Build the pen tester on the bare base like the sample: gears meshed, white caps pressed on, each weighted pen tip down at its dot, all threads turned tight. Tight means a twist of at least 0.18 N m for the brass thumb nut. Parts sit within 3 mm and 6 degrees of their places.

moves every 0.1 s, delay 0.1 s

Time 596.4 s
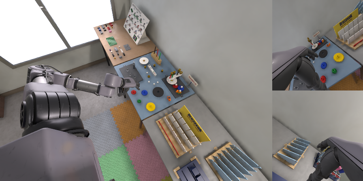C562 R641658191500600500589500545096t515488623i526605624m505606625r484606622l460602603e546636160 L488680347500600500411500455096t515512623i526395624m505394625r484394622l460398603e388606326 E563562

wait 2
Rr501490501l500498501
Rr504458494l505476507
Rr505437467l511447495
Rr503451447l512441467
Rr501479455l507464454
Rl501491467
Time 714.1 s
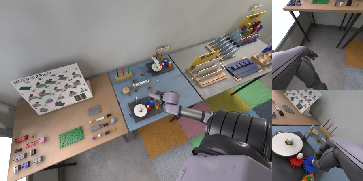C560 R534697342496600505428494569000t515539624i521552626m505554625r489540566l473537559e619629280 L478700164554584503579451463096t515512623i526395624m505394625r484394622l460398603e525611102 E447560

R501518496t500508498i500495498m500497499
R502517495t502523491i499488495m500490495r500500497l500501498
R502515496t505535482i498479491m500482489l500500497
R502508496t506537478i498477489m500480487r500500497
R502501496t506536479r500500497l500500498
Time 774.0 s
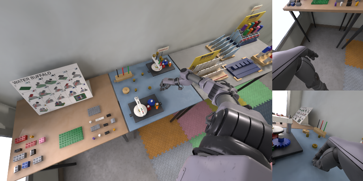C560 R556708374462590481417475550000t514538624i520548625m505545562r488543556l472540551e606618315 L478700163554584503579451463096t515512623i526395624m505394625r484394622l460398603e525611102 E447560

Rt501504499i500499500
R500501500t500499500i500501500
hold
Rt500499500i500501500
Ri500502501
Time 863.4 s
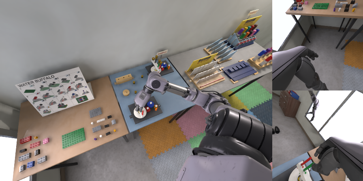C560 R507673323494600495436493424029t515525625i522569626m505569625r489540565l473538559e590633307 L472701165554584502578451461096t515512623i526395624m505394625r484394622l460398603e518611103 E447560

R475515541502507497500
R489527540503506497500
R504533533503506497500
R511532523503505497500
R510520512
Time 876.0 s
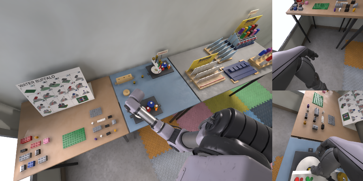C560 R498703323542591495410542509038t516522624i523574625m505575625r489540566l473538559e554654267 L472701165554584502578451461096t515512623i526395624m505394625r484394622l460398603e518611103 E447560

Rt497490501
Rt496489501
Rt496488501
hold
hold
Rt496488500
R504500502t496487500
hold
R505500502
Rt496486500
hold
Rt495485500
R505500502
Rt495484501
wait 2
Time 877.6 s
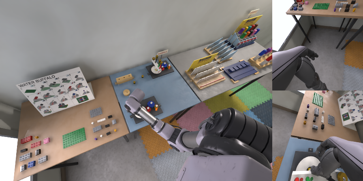C560 R500703322542591496410542509038t515521624i523574625m505575625r489540566l473538559e556655267 L475701164554584503579451462096t515512623i526395624m505394625r484394622l460398603e521612102 E447560

Rt495483500
hold
R503500501
R499499500t495482499
R496497499
R494497498
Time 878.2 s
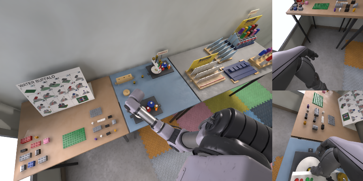C560 R497702323542591495410542509043t514517625i523574625m505575625r489540566l473538559e553654267 L472701165554584502578451461096t515512623i526395624m505394625r484394622l460398603e518611103 E447560

R496498499
Rt498493500
Rt499497500
Rt500499500
Rt500501500
R501500500t501502500
Rt501504500
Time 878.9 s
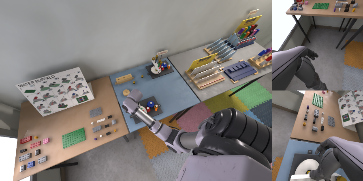C560 R496702322542590496410543509048t513511624i523574625m505575625r489540566l473538559e551654266 L472701165554584502578451461096t515512623i526395624m505394625r484394622l460398603e518611103 E447560

Rt501505500
Rt501506500
Rt501505500
R492498499t501504500
R481495497
R477488497
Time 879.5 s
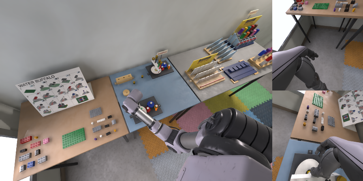C560 R494701322542590496410543509041t514519624i523574625m505575625r489540566l473538559e547654266 L473701165554584502578451461096t515512623i526395624m505394625r484394622l460398603e518611103 E447560

R483482500
R491484502
hold
R499498500
hold
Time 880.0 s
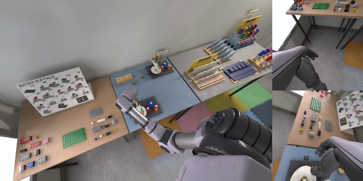C560 R488695322542591496410542509040t515519624i523574625m505575625r489540566l473538559e542653266 L472701165554584502578451461096t515512623i526395624m505394625r484394622l460398603e518611103 E447560

Rm500499500
R497495510500501502500t500504500i500496500m500496500
R494489523501503505500t501506499i500497500m500497499
R493489539501506508500t501500500i500501500m500499500
R496495549501507510500t500499500i500501500m500499500
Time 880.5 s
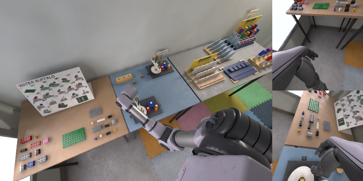C560 R486693328538592495409539512033t515523624i523572625m505571625r489540566l473538559e544652274 L472701165554584502578451461096t515512623i526395624m505394625r484394622l460398603e518611103 E447560

R502503555502508512500t500508499i500495499m500496499r500500499l500500499
R506508556503508512500t500501500i500498500m500499500r500499500l500500501
R512513552503508512500t500499500m500501500
R516516551503508512500m500502501r500500501l500500501
R521520548504508512500
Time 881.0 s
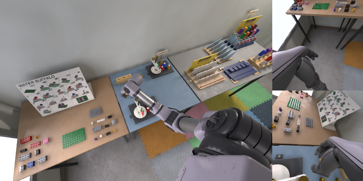C560 R488696354519598495405520526032t515524624i523571625m505571625r489539566l473538560e557648295 L472701165554584502578451461096t515512623i526395624m505394625r484394622l460398603e518611103 E447560

R525524545504508512500
R526525536504507511500
R525525529504507509500
R516517516503505506500
R508509507
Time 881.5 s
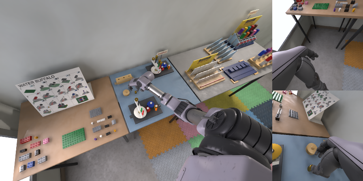C560 R499707374501600499408501538034t515523624i523571625m505571625r489540566l473538560e568643302 L473701165554584502578451461096t515512623i526395624m505394625r484394622l460398603e518611103 E447560

hold
hold
R500512498
R500524496500499499500
R500527496
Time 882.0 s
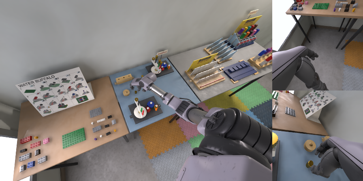C560 R500711374500600500408500539034t515523624i523571625m505571625r489540566l473538560e566644301 L473701165554584502578451461096t515512623i526395624m505394625r484394622l460398603e518611103 E447560

R500520499
R500511501
hold
hold
hold
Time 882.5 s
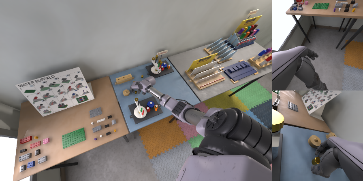C560 R500719373501600500408501538034t515523624i523571625m505571625r489540566l473538560e563644301 L472701165554584502578451461096t515512623i526395624m505394625r484394622l460398603e518611103 E447560

Rt500503500i500497500m500497500
R500500500500501501500i500499500m500498499r500500499l500500499
Rt500500501m500499500
Rt500502500i500497500m500496500
Rt500504500i499493500
Rt500505500m500495500
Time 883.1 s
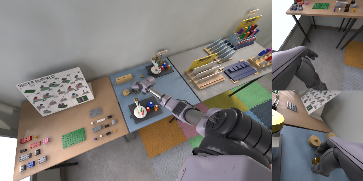C560 R500719374500600500408500539025t515526624i522567625m505566625r489540566l473538559e563644301 L472701165554584502578451461096t515512623i526395624m505394625r484394622l460398603e518611103 E447560

Rt500504500i500495500m500495500
Rt500504500i500496500m500495500
Rt500504500
Rt500501500i500499500m500499500
Rt500506498i500497499m500497498r500500499l500500499
Rt501512496i500495498m500494497r500500497l500500497
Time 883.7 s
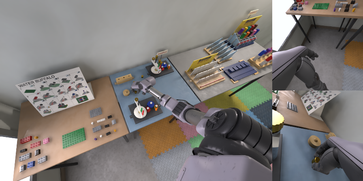C560 R500719373500600500408500539016t515530625i522561625m505562626r489540566l473538559e563644301 L472701165554584502578451461096t515512623i526395624m505394625r484394622l460398603e518611103 E447560

Rt501513496i500494498m500494497
R500497500t501513496i499493498m500493497r500500497l500500498
R501485497r500500497l500500498
R503472493t501510497i500495498m500494498l500500498
R507462484t501508498i500496499m500495499r500500497l500500498
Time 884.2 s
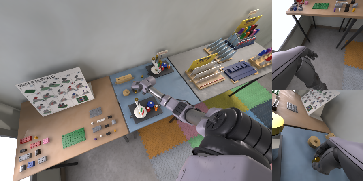C560 R500715373500600500408500539013t515532624i522560625m505561625r489540561l473538555e568644300 L472701165554584502578451461096t515512623i526395624m505394625r484394622l460398603e518611103 E447560

R510459476501500499500t501510497i500495498m500494498l500501498
R513458469t501511497i500494498r500501497l500501498
R514460466t501513496i499493498m500493497l500501498
R515463465l500501498
R515465464500499499500r500501499
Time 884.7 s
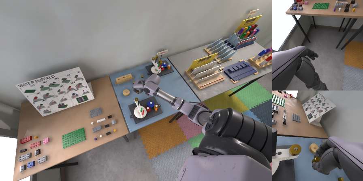C560 R506694359501600502408500539013t515532624i522560625m505561625r488541557l473539552e590641295 L473701165554584502578451461096t515512623i526395624m505394625r484394622l460398603e518611103 E447560

R515466461l500501499
R515467460500500499500
R513468459r500501499
R510469457
R504471455500500500500
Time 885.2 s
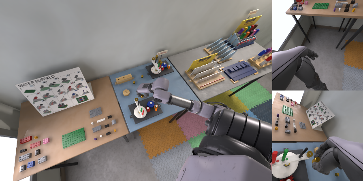C560 R513677339502600503408501539013t515532624i522560625m505561625r488542556l472540551e608631291 L472701165554584502578451461096t515512623i526395624m505394625r484394622l460398603e518611103 E447560

R498476456500500499500
R490484460500500499500
R484490468
R487496481
hold
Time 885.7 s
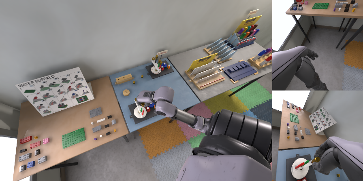C560 R510668319502600503408501540013t515532624i522560625m505561625r488543555l472540551e594646267 L472701165554584502578451461096t515512623i526395624m505394625r484394622l460398603e518611103 E447560

hold
hold
R501508500500500504500
R503515501500499508500
R505518501500499507500
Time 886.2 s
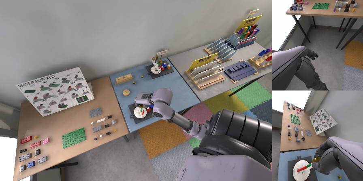C560 R509669319499600504408498539013t515532624i522560625m505561625r488543555l472540551e600643268 L472701165554584502578451461096t515512623i526395624m505394625r484394622l460398603e518611103 E447560

R503515501
R500514500
R501513500t500510497i500495498
R502510501t499508498i500496499m500495498
R502508501
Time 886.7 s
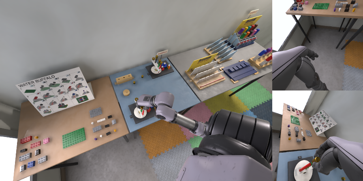C560 R511677319495600503408494539013t515532624i522560625m505561625r488543555l472540551e603642266 L473701165554584502578451461096t515512623i526395624m505394625r484394622l460398603e518611103 E447560

R501505501t500508498
hold
hold
hold
R500500500500501500500t501504499i500498499m500497499
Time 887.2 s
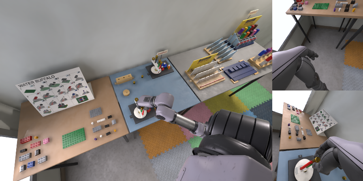C560 R511679320495600504408494539014t514531624i522560625m505561625r488543555l472540551e603642266 L472701165554584502578451461096t515512623i526395624m505394625r484394622l460398603e518611103 E447560

Rt500501500i500499500m500499500
Rt500499500i500501500m500501500
Ri500501500
R500500500500499500500t500499500i500501500m500501500
Ri500502500m500502500
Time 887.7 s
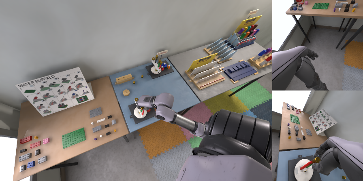C560 R511679320495600504408494539017t514529624i522561625m505562626r488543555l472540551e603642265 L472701165554584502578451461096t515512623i526395624m505394625r484394622l460398603e518611103 E447560

Rt500495500i500505500m500506500r500500501
Rt500493500i501508500m500507500r500498505l500499504
Rt500495500r500497506
Rr500498506l500499504
Rr500500505l500499504
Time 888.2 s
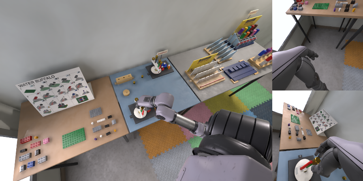C560 R511679320495600504408494539031t514523624i522569625m505570626r489540562l473539555e603642266 L472701165554584502578451461096t515512623i526395624m505394625r484394622l460398603e518611103 E447560

R500498500t501500500r500500504l500499504
R500489500l500499503
R501480503500501500500i500501500m500501500
R501481519500504500500t500499500r500500501l500500501
R502490537499508500500
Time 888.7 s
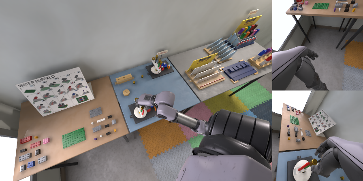C560 R511673322495600503409494541032t515523624i523570625m505570626r489540566l473538559e606639273 L472701165554584502578451461096t515512623i526395624m505394625r484394622l460398603e518611103 E447560

R502498552499511499500
R502503555500512499500
R502506557500513499500
R502508557500513500500
R503509557500513500500
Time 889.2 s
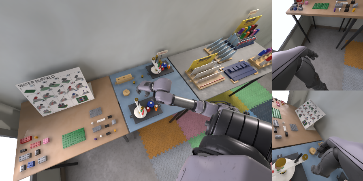C560 R512674350497600503419496559033t515523624i523571625m505571626r489540566l473538559e606630296 L472701165554584502578451461096t515512623i526395624m505394625r484394622l460398603e518611103 E447560

R502510557500514499500
R502511557500514499500
R502512557500513499500
R503512555500513499500
R502513556500513499500
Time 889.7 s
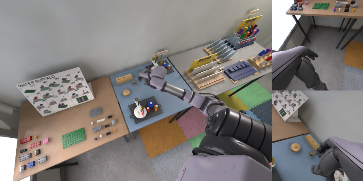C560 R514679379498600502435498576033t515523624i523571625m505571626r489540566l473538559e592634306 L473701165554584502578451461096t515512623i526395624m505394625r484394622l460398603e518611103 E447560

R501513555500513499500
R502513555500513499500
R502514555500513499500
R502514554500513499500
R500513549500511499500
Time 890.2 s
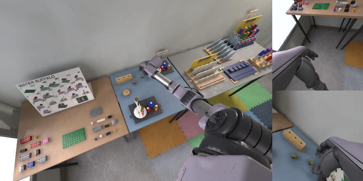C560 R516686408499600500455500589033t515523624i523571625m505571626r489540566l473538559e568634316 L473701165554584502578451461096t515512623i526395624m505394625r484394622l460398603e518611103 E447560

R500510539500509499500
R500507522
R499504507
hold
R499501498500500500500
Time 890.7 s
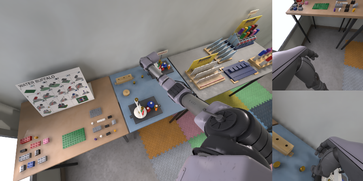C560 R516688418500600500462500592033t515523624i523571625m505571626r489540566l473538559e556630321 L473701165554584502578451461096t515512623i526395624m505394625r484394622l460398603e518611103 E447560

R499500500
hold
hold
hold
R499505500e500505499 L500505500e500505500
R500512500e500513499 L500513500e500512500
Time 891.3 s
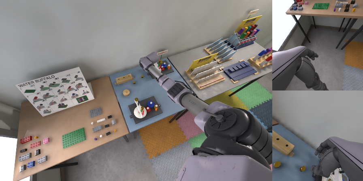C560 R516689418500600500462500593033t515523624i523571625m505571626r489540566l473538559e556630321 L472701165554584502578451461096t515512623i526395624m505394625r484394622l460398603e518612103 E447560

R500521500e500520499 L500520500e500520501
R500526500e498523499 L500526500e502525502
R500528500e497524499 L500528500e502527504
R500524500e499523499 L500525500e501524502
R500523500e500523499 L500523500e501523501
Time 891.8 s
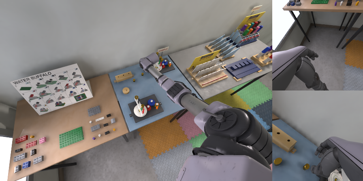C560 R517692417500600500460500592033t515523624i523571625m505571626r489540566l473538559e558632321 L478704163554584503579451463096t515512623i526395624m505394625r484394622l460398603e525614103 E447560

R500522500e500523499 L500521500e500522500
R500517500e502522500 L500516500e498518496
R500509500e503516500 L500509500e497510495
hold
hold
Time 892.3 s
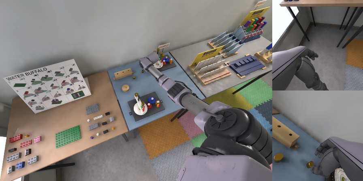C560 R521689415500600500461500592033t515523624i523571625m505571626r489540566l473538559e562630319 L479701162554584502578451462096t515512623i526395624m505394625r484394622l460398603e525611100 E447560

hold
hold
R500512499
R500524498
R499527497
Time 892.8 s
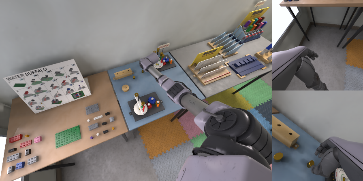C560 R521693415500600499461500592033t515523624i523571625m505571626r489540566l473538559e560630318 L479701162554584502578451462096t515512623i526395624m505394625r484394622l460398603e525611100 E447560

R499521498
R500512500
R500504501501501500500
hold
R500501499500500500500
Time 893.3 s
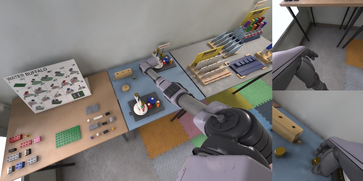C560 R521699415500600500462500593033t515523624i523571625m505571626r489540566l473538559e557630318 L479701162554584502578451462096t515512623i526395624m505394625r484394622l460398603e525611100 E447560

hold
hold
R500499501t500502500i500498500m500497500
R501499501t500503500i500499500m500498499
Rt500508499i500496500m500496499r500500498l500500499
Rt500502500i500497500m500497500r500501500l500499500
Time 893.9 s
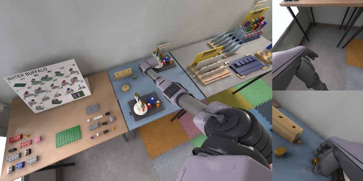C560 R521699415500600500462500592029t515525624i522569625m505568625r489540566l473538559e557630318 L479701162554584502578451462096t515512623i526395624m505394625r484394622l460398603e525611100 E447560

Rt500504500i500495500m500496500r500500501
Ri500495500m500496500r500500501l500500501
Rt500503500i500495500m500495500
Rt500504500i500496500m500496500
hold
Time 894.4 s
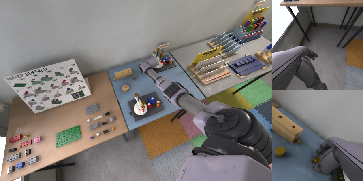C560 R521699415500600500462500592017t515530624i522562625m505562625r489540566l473538560e557630318 L479701162554584502578451462096t515512623i526395624m505394625r484394622l460398603e525611100 E447560

Rt500501500
Rt501507498i500496499m500497499r500500498l500500498
R500500500t501512496i499493497m500495497r500500497
Rt501513496m500494497r500500497l500500497
R499498498t501513496i499492497m500493497r500500497
R498490488i499492498m500494498r500500497l500500498
R497481476r500500497l500500498
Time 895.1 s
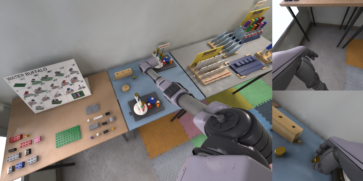C560 R521698414500600500462500592013t515532624i522560625m505560624r489540562l473538557e559631317 L479701162554584502578451462096t515512623i526395624m505394625r484394622l460398603e525611100 E447560

R496474462r500500497l500500498
R494470455500500500500
R493468451r500501497l500501498
R493468452500500500500
R493467451
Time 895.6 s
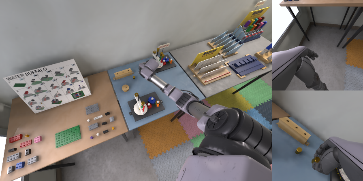C560 R518684394500600501462499592013t515532624i522560625m505560625r488541558l473538554e579639305 L479701162554584502578451462096t515512623i526395624m505394625r484394622l460398603e525611100 E447560

R494467451r500501499l500501498
R494468452500500499500
R493468452
R492468451
R493469450
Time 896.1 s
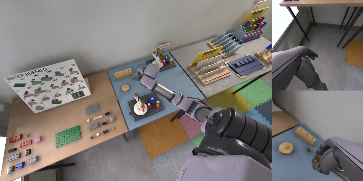C560 R515667369501600503462498593013t515532624i522560625m505560625r488542556l472539551e586643296 L479701162554584502578451462096t515512623i526395624m505394625r484394622l460398603e525611100 E447560

R493470450
R493470450500499500500
R492471450
R493473449500500499500
R493480453
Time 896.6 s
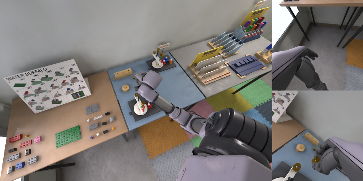C560 R512652343500600503462497592013t515532624i522560625m505560625r488542556l472539551e570653276 L479701162554584502578451462096t515512623i526395624m505394625r484394622l460398603e525611100 E447560

R494487459
R496494476
hold
hold
hold
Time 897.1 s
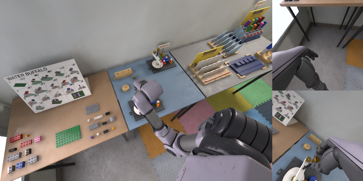C560 R510648330501600503462498592013t515532624i522560625m505560625r488542556l472539551e555654260 L479701162554584502578451462096t515512623i526395624m505394625r484394622l460398603e525611100 E447560

hold
hold
R499500500
hold
R499500500
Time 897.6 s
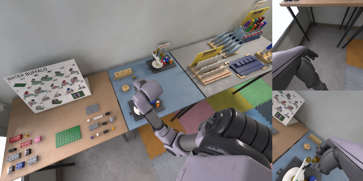C560 R510648330502600503462498592013t515532624i522560625m505560625r488542556l472539551e555654260 L479701162554584502578451462096t515512623i526395624m505394625r484394622l460398603e525611100 E447560

hold
hold
R502508500499500504500
R503515500499499507500
R504518500499499505500
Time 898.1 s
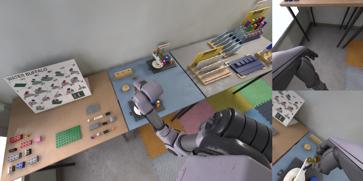C560 R510651330497600502462497592013t515532624i522560625m505560625r488542556l472539551e562655260 L479701162554584502578451462096t515512623i526395624m505394625r484394622l460398603e525611100 E447560

R502515500
R500513500500500501500
R501511500
R503510501
R502508502
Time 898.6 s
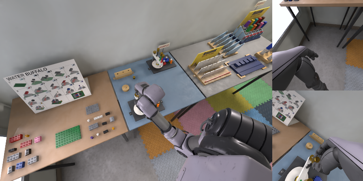C560 R511657330495600502461497592013t515532624i522560625m505560625r488542556l472539551e570655258 L479701162554584502578451462096t515512623i526395624m505394625r484394622l460398603e525611100 E447560

hold
R500501500
hold
hold
hold
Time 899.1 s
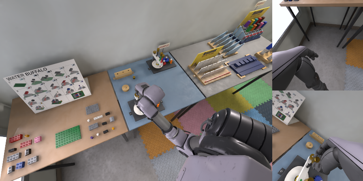C560 R511659330495600502461496592013t515532624i522560625m505560625r488542556l472539551e571655258 L479701162554584502578451462096t515512623i526395624m505394625r484394622l460398603e525611100 E447560

hold
hold
R501499501
hold
hold
hold
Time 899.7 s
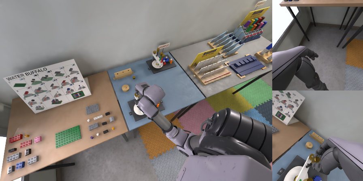C560 R511658331495600502461496592013t515532624i522560625m505560625r488542556l472539551e571655259 L479701162554584502578451462096t515512623i526395624m505394625r484394622l460398603e525611100 E447560

hold
Rt501507498i500496499m500497499
R500500500500501500500t499500500i500499500m500499500
Rt500499500i500501500m500501500
R500500500500500500500
Rt501500500i500501500m500501500
